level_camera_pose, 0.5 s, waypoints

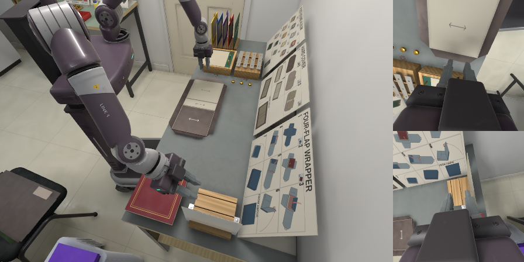R -28 552 222, 64 75 -14, -28 6 -96, 31. L 23 676 986, 8 100 -2, -96 8 28, 28. Base. Camera 1604, -3 79 61, 100 3 0
R493638306564575486472506404031 L506669497508600498404508528028 B500500500

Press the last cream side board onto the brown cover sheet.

R492637299563575481471500404031
